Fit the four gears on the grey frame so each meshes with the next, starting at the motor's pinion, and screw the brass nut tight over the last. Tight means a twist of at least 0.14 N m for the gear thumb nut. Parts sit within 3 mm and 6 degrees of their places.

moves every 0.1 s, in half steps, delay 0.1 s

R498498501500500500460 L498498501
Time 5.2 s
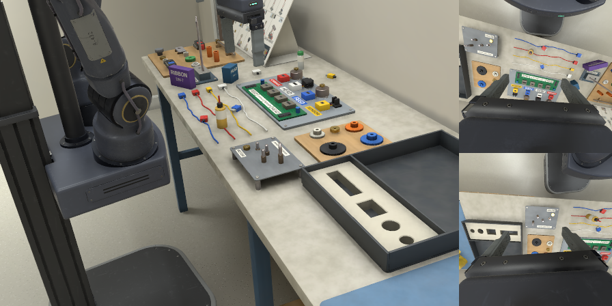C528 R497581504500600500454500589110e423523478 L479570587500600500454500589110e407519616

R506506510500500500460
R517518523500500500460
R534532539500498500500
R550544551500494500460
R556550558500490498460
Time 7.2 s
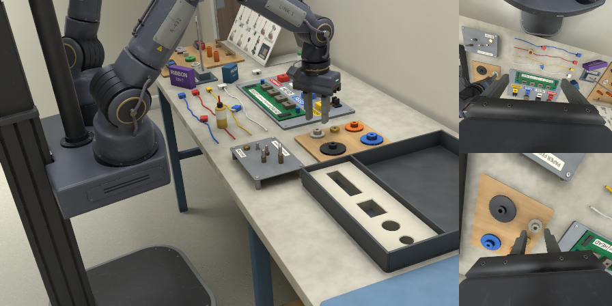C528 R540641547500600500424500565036e482535523 L479569587500600500454500589110e407519616

hold
R498498501
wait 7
R496496499
hold
hold
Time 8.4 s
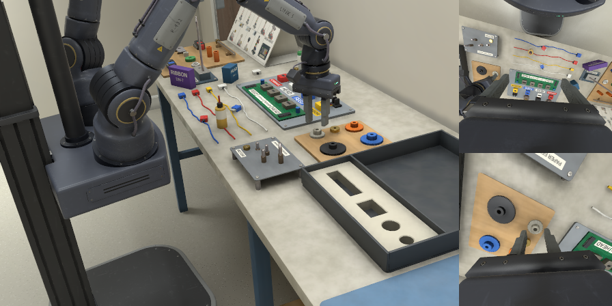C528 R540642547500600500424500565036e482536523 L479569587500600500454500589110e407519616

R498500501
R498514500500498500500
R498526500
R496528499
R498522500
R498512500
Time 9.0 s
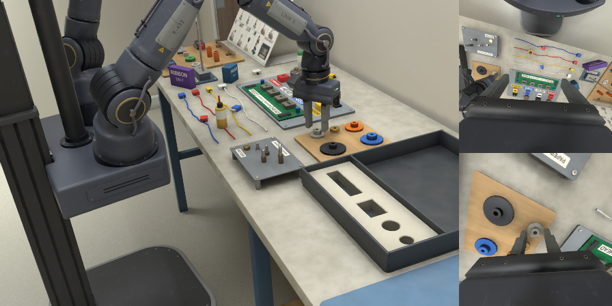C528 R540647547500600500423500564036e484538524 L479569587500600500454500589110e407519616

hold
hold
R498498501500500500464
hold
R498498500
hold
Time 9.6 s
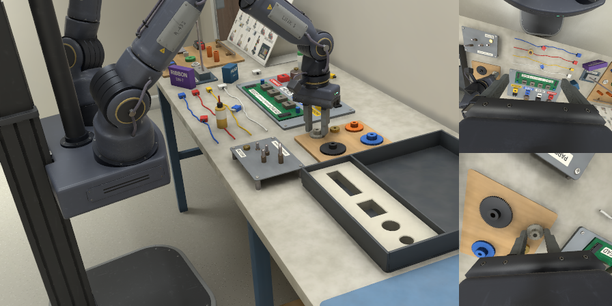C528 R540649547500600500423500564034e485538524 L479569587500600500454500589110e407519616

hold
hold
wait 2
R496474499
R490448498
R472428487500498500500
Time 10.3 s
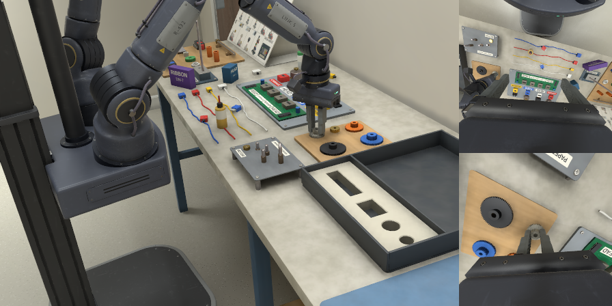C528 R540647547500600500423500564019e484537524 L479569587500600500454500589110e407519616

R454424477500496500500
R430438465500496500500
R414462455500496500500
R405482451500494500500
R403498450500494502500
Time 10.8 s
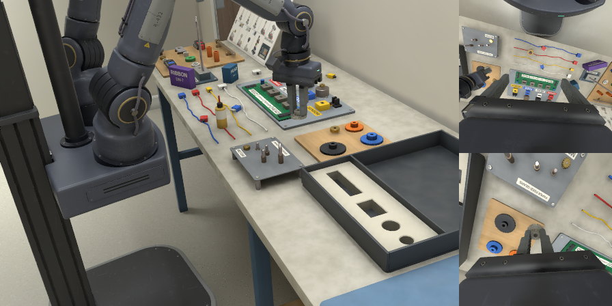C528 R526630539501600500421500562019e468525512 L479569587500600500454500589110e407519616

R406510453500496502500
R412518457500496502500
R436526468
R465530482
R483522492498500500500
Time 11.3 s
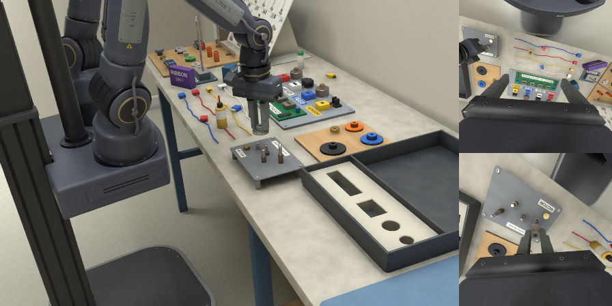C528 R502634527500600501419500558019e453520501 L479569587500600500454500589110e407519616

hold
hold
hold
hold
hold
hold
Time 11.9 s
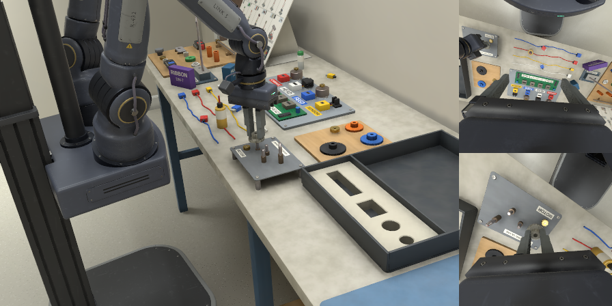C528 R500637526500600500419500558019e454520501 L479569587500600500454500589110e407519616

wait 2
R500500500
R500506500500498500500
R500508500
R500508500
R498508500
R496508501
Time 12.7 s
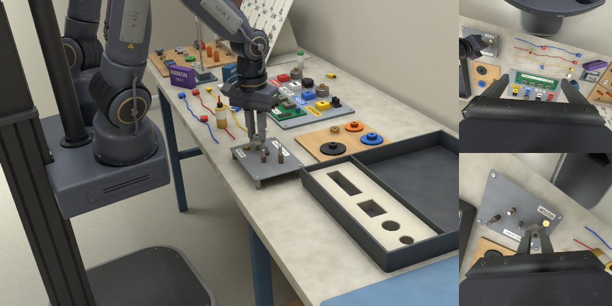C528 R501638526500600500418500558019e455521502 L479569587500600500454500589110e407519616

R498508501
R500510502
R500508502
R500508502
R500508502
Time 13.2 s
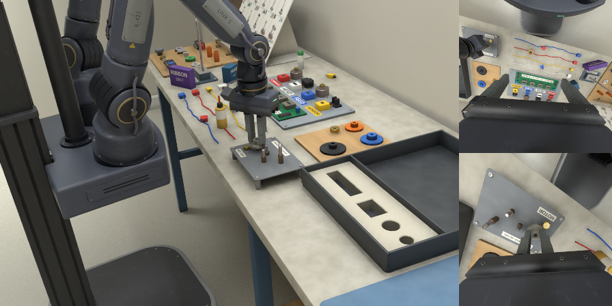C528 R501641526500600500418500558019e458521503 L479569587500600500454500589110e407519616

R500508502
R500506502502500499510
hold
hold
hold
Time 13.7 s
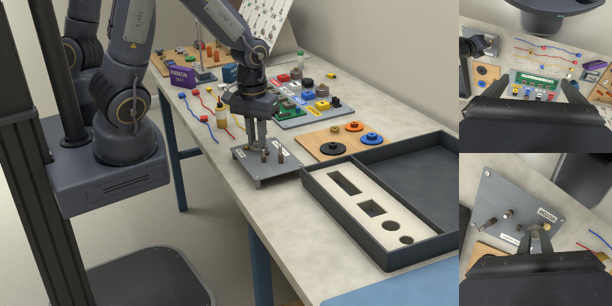C528 R501643526500600500418500558019e459522504 L479569587500600500454500589110e407519616

hold
R496498499
hold
hold
hold
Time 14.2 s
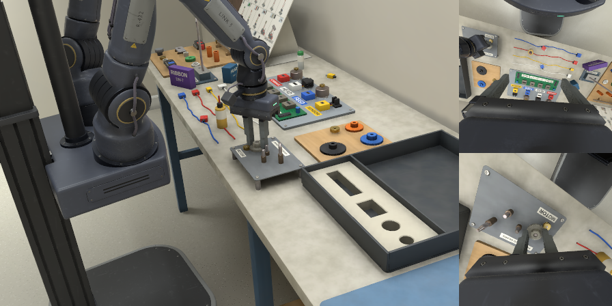C528 R501643526500600501418500558029e459522504 L479569587500600500454500589110e407519616

R498478501
R504456501500500500512
R528448503500496500500
R556452507500494500500
R580470511498492500500
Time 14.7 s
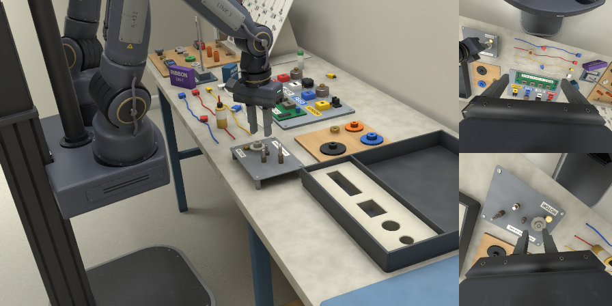C528 R505634526500600501417500556029e455520501 L479569587500600500454500589110e407519616

R594490512498490500500e558518540
R598498511500490500500e566526542
R599498509500488500500
R597498508500488498500
R598498511500488498500
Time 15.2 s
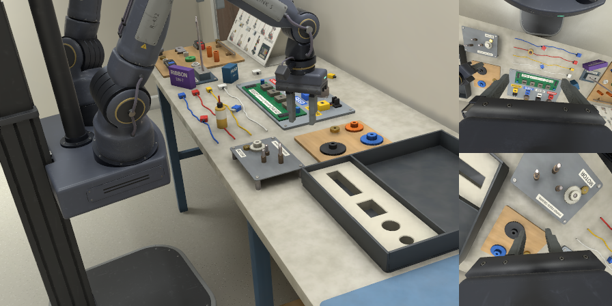C528 R532632529499600500412499548041e469526510 L479569587500600500454500589110e407519616

R600498511500488498500
R598498511500488498500
R598498511500490498500
R594502510499490498500
R584518509499490498500
